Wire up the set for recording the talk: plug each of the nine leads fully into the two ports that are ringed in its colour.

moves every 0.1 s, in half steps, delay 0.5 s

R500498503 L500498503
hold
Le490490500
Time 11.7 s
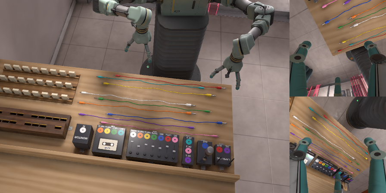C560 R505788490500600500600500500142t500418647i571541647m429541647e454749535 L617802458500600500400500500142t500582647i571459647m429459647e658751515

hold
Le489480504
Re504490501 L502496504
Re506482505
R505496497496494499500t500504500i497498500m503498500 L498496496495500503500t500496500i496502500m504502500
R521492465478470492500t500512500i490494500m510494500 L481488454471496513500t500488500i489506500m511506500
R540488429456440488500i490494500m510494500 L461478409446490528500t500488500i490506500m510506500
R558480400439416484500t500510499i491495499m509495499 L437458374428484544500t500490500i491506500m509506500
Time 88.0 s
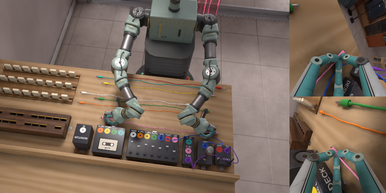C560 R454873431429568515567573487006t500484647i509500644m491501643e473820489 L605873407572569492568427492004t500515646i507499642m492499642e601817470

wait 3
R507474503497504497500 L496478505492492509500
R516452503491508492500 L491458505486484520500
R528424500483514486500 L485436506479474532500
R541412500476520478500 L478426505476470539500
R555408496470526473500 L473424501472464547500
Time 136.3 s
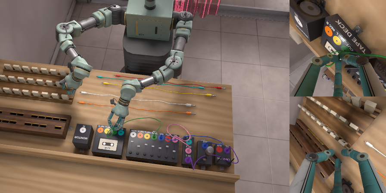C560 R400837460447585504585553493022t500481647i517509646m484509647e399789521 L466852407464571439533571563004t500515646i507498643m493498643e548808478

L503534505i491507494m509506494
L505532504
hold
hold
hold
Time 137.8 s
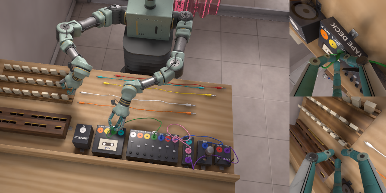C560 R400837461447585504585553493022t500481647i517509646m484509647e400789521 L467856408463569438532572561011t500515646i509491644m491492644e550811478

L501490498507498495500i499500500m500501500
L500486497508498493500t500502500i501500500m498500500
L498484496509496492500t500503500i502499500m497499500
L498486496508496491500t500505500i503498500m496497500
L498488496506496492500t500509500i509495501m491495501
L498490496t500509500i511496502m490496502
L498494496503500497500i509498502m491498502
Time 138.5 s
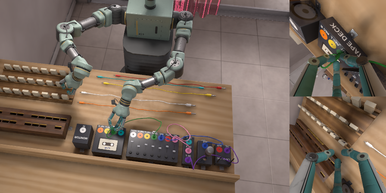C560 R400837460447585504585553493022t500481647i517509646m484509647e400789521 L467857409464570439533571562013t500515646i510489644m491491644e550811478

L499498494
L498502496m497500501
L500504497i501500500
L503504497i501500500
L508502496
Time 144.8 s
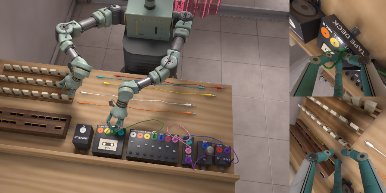C560 R399837460448585505585553494022t500481647i517509646m484509647e399788521 L465855406469576443535565567010t500521647i509498640m492499640e542809480

L505486504t500503501
L505486504t500508502m512503491
L503492505t500512503
Lt500512504i487502491m512504492
Lt500504501i486503490m512504492
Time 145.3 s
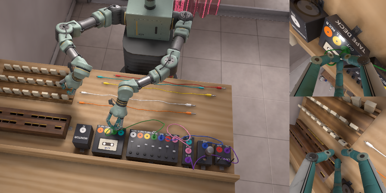C560 R400837460447585504585553493022t500481647i517509646m484509647e399788521 L465852406469576443535565567004t500516646i506502639m493502639e542807480

Lt500496499i486504489m512504492
Lt500493498i485505489m512504492
Lt500494499
hold
Lt500496499
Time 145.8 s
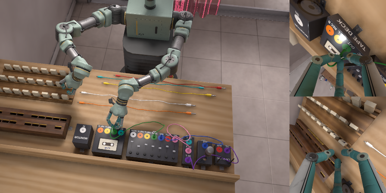C560 R400837460447585504585553493022t500481647i517509646m484509647e399788521 L466850406469576442535565567010t500524647i507504638m494504637e543806480

Lt500493498i485505489m512504492
Lt500490496i485506488
L502502501t500487494m512505491
L503506500t500486493
L501508498t500487493i485506488m512505491
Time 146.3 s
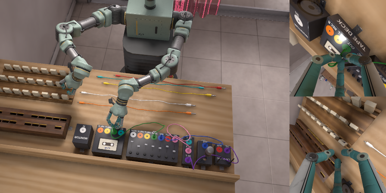C560 R400837460447585504585553493022t500481647i517509646m484509647e399788521 L466850407469576442535565567011t500522648i507506637m494506637e543806480

L501512496
L501512496t500504503
Lt500503502
hold
hold
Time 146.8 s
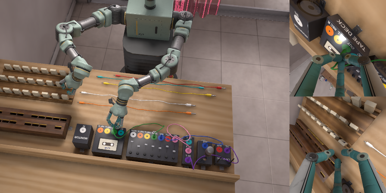C560 R400837460447585504585553493022t500481647i517509646m484509647e399788521 L465850407469576443535565567008t500517645i506507637m494507637e542807480

hold
hold
R505496504497504497500 L505492507t500501499i513482511m487481511
R508494506495506496500 L507484513i515481511m486480511
R512492507492510494500 L514466524t500501500m486483510
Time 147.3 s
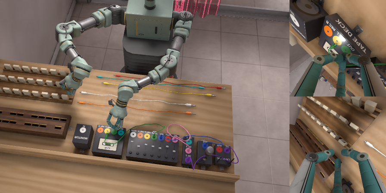C560 R400837460448585504585553494022t500481647i517509646m484509647e399788521 L465852405469576442535565567013t500520647i505510635m494510635e541808480

R515490510491512492500 L522450533498502499500i507491504m494491504
R517490511488516490500 L542436537499512492500
R518490512486518489500 L562434535498526480500
R521490512483520486500 L584446524495542468500i500499500
R523488513483520486500 L597464514493554458500
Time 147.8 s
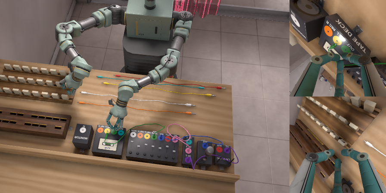C560 R400837460448585504585552492022t500481647i517509646m484509647e399788521 L465852406469576442535565567015t500521646i512499643m487498643e542808480

R523488513481522485500 L603480506492562452500
R521488515481522485500 L607488502491564451500
R523488513481524485500 L607490502492566450500
R523488513481524485500 L607490502492566450500
R524488515481524485500 L607488502492566450500
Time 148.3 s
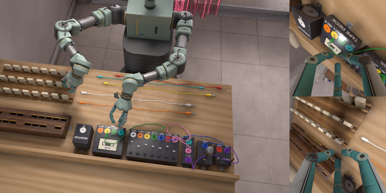C560 R403836462454589502587545479022t500481647i517509646m484509647e398786524 L473842412469577444547563562027t500522647i519490647m481489647e554800478

R523488516480524484500 L607488502492566450500
R523488516480522484500 L607488502492566450500
R523488516480524484500 L606490503492566450500e558494508
R523488516481524485500 L606490503492566450500e555492509
R524488515483524483500 L607490502492566450500
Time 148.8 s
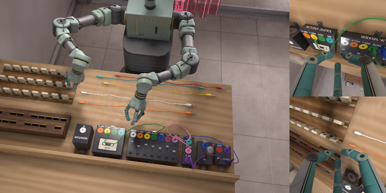C560 R407834464463593497586533461022t500481647i517509646m484509647e395785528 L494839412473583451585544529027t500522647i519490647m481489647e570798477

R524488515481524485500 L607490502492566450500
R524488515480522484500 L607490502492566450500
R524488515480522484500 L606490503492566450500
R523488516481522485500 L607490504492564450500
R521490515484522485500 L607490504492564450500
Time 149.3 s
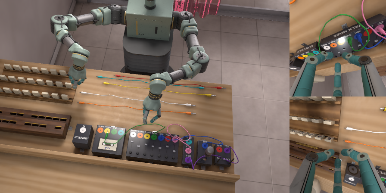C560 R412833466472595489581518444022t500481647i517509646m484509647e392784533 L514838411482588456598513486027t500522647i519490647m481489647e582797477

R520490514483522486500 L606490503491564451500
R520490511484520487500 L606492503491566451500
R518490512486518489500 L606492503491566451500
R517490511488514490500 L603492504492564452500
R514492509489512491500 L596492503493558455500
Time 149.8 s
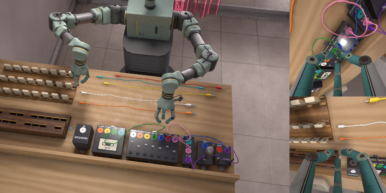C560 R416831468480596480572501431022t500481647i517509646m484509647e389784537 L535836411492590456581480445027t500522647i519490647m481489647e594796480

R512494507491510492500 L580492503495550462500
R509496508492508494500 L563494502494538469500
L539496503496524479500
hold
L507496503
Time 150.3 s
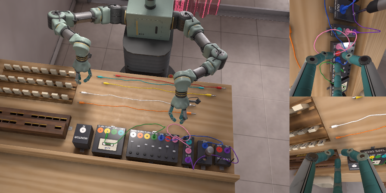C560 R420829470484595473562488422022t500481647i517509646m484509647e386785541 L555835411501587451540455420027t500522647i519490647m481489647e607799484

hold
hold
hold
hold
hold
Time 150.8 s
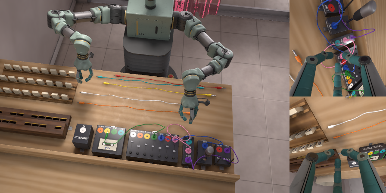C560 R421829471487594469558482420022t500481647i517509646m484509647e385785543 L567834411505585447510447416027t500522647i519490647m481489647e615801487

L499496502
R499498502
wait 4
B501496496
B502486484
B505471468
B506456451
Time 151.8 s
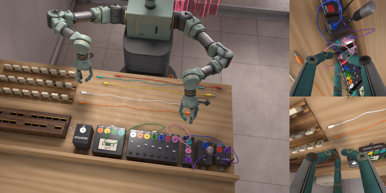C560 R421829471487594469557482420022t500481647i517509646m484509647e385785543 L567834411506585447509447416027t500522647i519490647m481489647e615801487

B508445438
R489502504 B508438430
L499494504500500500500 B508436428
R507492503500500500500 B507439432
B506447440
B505459453
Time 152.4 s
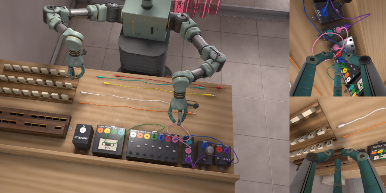C560 R405828478483594470551482416022t500481647i517509646m484509647e372786553 L546834407501585447503447415027t500522647i519490647m481489647e597800480

B504473469
hold
hold
hold
R504496501 L503498503
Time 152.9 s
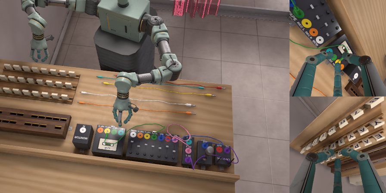C560 R350829511479594475530482406022t500481647i517509646m484509647e339785590 L471834408490585448482447417027t500522647i519490647m481489647e541800467

hold
hold
hold
hold
hold
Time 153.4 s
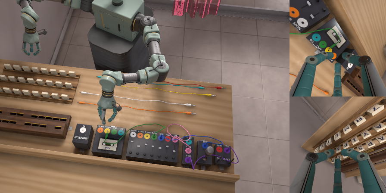C560 R342828519476594476525482405022t500481647i517509646m484509647e333785599 L457834410486585449479447418027t500522647i519490647m481489647e528801466

L506524489489500504500
L506552477477500507500
L507584462465498508500
L508598455460498508500
L505594455465500508500
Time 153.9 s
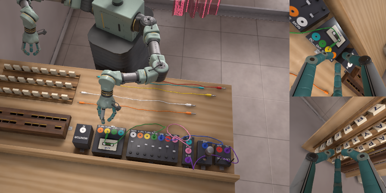C560 R340829519477594476525482405022t500481647i517509646m484509647e333785600 L455834411486585449478447418027t500522647i519490647m481489647e527801466

L502582463474500507500
L498564470
L498550477
L499538486
L499528494
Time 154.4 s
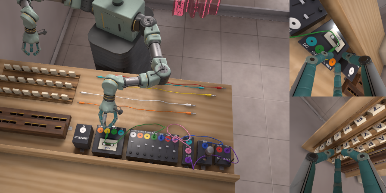C560 R341829519477594476525482405022t500481647i517509646m484509647e333785600 L456842407484578439481437424027t500522647i519490647m481489647e531810465

hold
L502508501
hold
Li500497501
Lm499497501
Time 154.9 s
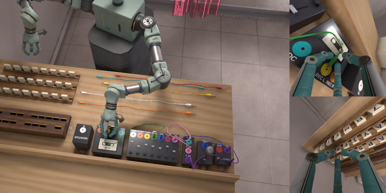C560 R341829519477594476525482405022t500481647i517509646m484509647e333785600 L456857399482568429483427434027t500521647i519490647m481489647e532820466

Li500496501m499496501
Li484507495m516507495
Li483507494m517508494
Li487506496m513506496
Li492500498m508500498
Lm507498498
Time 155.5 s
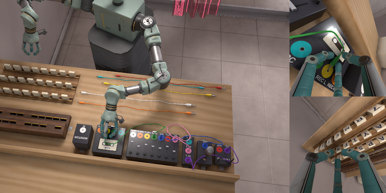C560 R341829519477594476525482405022t500481647i517509646m484509647e333785599 L456859399482568429483427434026t500521647i519492646m482492646e532821466

hold
Lm507498498
hold
hold
hold
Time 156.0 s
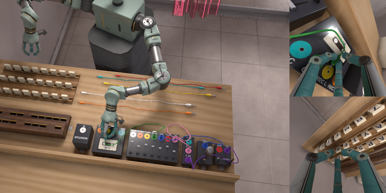C560 R341829519477594476525482405022t500481647i517509646m484509647e333785599 L456860398482568429483427434015t500521647i512497645m489497645e532822466

L501486506500496500500
L498476512500488500500
L497474523500474500500
L495480535500460500500
L493492543500446500500
L492496548500438500500
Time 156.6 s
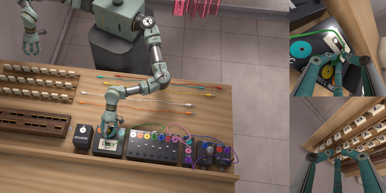C560 R341829519477594476525482405022t500481647i517509646m484509647e333785600 L456860399482568429483427434015t500521647i512496645m488496646e532821466

L491496549500436500500
L492496551500434500500
L494496552498434499500
L494496552498434499500
L491494552498434499500
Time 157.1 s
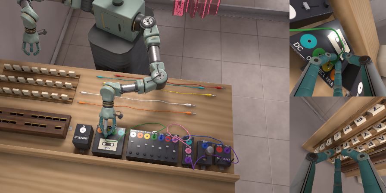C560 R341829519477594476525482405022t500481647i517509646m484509647e333785600 L455857403494568427495427432015t500521647i511495646m488495646e527819465

L491494552500434500500
L491494552500434500500
L493498553500434500500
L493510553500434500500
L493526553500432500500
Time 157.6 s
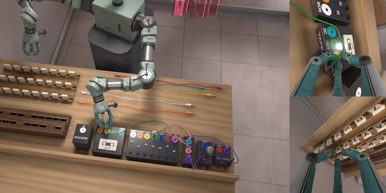C560 R341829519477594476525482405022t500481647i517509646m484509647e333785600 L455857412526569432524427436015t500521647i511495646m488494646e509816464

L491540555499432502500
L491548555499434502500
L492548551499440502500
L495546545500448500500
L496540533502462501500
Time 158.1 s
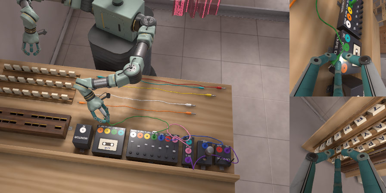C560 R341829519477594476525482405022t500481647i517509646m484509647e333785600 L454857423553568449549427452015t500521647i511495646m488494646e491806467

L500536523502474501500
L500524513
hold
hold
hold
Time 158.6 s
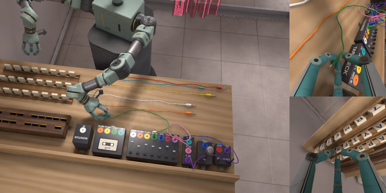C560 R341829519477594476525482405022t500481647i517509646m484509647e333785600 L452866433569568475564427477015t500521647i511495646m488494646e475806473

hold
Li494501498m505500498
Li498500499m502500499
Lt500501500i501500500m499500500
Lt500503500i502499500m498499500
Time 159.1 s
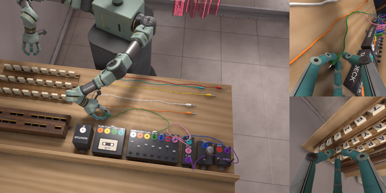C560 R341829519477594476525482405022t500481647i517509646m484509647e333785600 L452871436571568484567427485015t500521647i511495646m488494646e471810475

Lt500501500
Lt500498500
hold
hold
L504494501
L504490501
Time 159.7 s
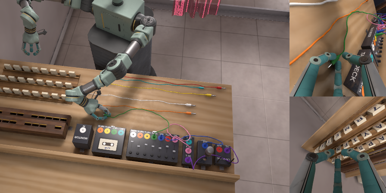C560 R341829519477594476525482405022t500481647i517509646m484509647e333785600 L452871436571568484567427484018t500522647i513495646m487494646e471810475

L504484501
L503472503i503497500m497497500
L503460503
L503442503i503497501
L503428503
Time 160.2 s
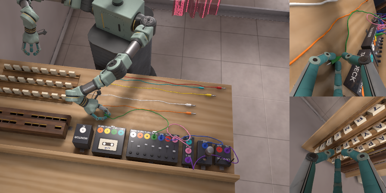C560 R341829519477594476525482405022t500481647i517509646m484509647e333785600 L452871436571568484567427484018t500521647i514494646m486493646e471810475

L503422503
L503426503
L503446503
hold
hold
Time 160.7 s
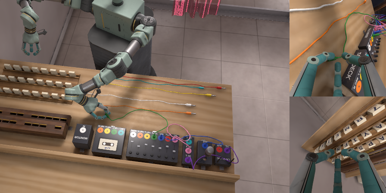C560 R341829519477594476525482405022t500481647i517509646m484509647e333785600 L452866436571568484567427484023t500520647i516491646m483491646e472806475

hold
hold
L501498506503512505500t500501500i502499500m498499501
L500498510507524513500e537488483
L499500514512540523500m499499500e570484471
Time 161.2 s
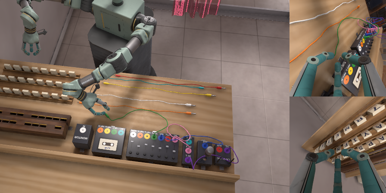C560 R341829519477594476525482405022t500481647i517509646m484509647e333785600 L452855436571569484567427484024t500520647i517491647m483490646e472796476

L499500517517550529500
L498500519519558534500
L495498519521562535500
L495500519521562535500
L496498517519558534500
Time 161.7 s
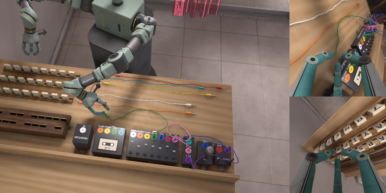C560 R341829519477594476525482405022t500481647i517509646m484509647e333785599 L452854437568571481568430478026t500521647i518490647m482490647e474795475

L499498514516548528500
L500498510512538523500
hold
L502498504505512507500
hold
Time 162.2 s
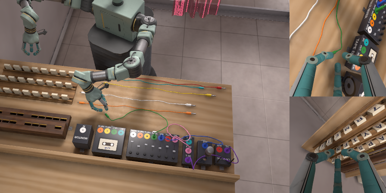C560 R341829519477594476525482405022t500481647i517509646m484509647e333785600 L450855440540586470565450443027t500521647i519490647m482489646e493795468

hold
hold
L510522490500496500500
L519548480502492501500
L525568472502490501500e508568493
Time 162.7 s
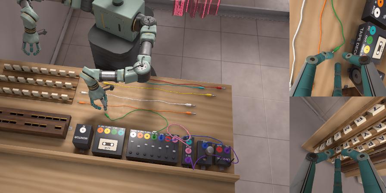C560 R341829519477594476525482405022t500481647i517509646m484509647e333785600 L449855441523592470557462427027t500521647i519490647m482489646e505801465

L527572470502490501500
L522564476
L518552484
L512538492
L507528498
L503516500
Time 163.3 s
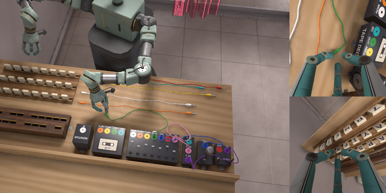C560 R341829519477594476525482405022t500481647i517509646m484509647e333785600 L450861439524593471559463429027t500521647i519490647m482489646e506806465

hold
hold
Li500497501m499498501
hold
Li500496501
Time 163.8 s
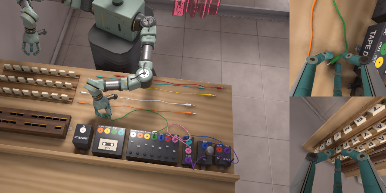C560 R341829519477594476525482405022t500481647i517509646m484509647e333785600 L453871435525593472561463430027t500521647i519490647m482489646e508815464

Li484507496m515508496
Li483508495m516508495
Li487506496m513507496
Li491502497m509502497
Li491500497
Li491499497
